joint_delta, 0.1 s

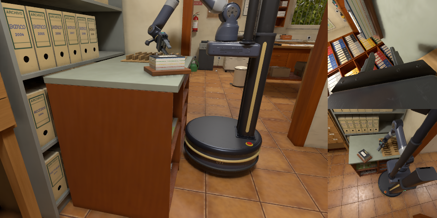R joints -16 65 81 51 80 -55, 385 275 866, -61 62 -49, 28 -40 -87, 46. Torso joints 533. Base. Camera 74 1410 968, 26 -89 -38, -96 -29 1

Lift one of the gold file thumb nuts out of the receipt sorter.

R548448565433436495500 B500500500
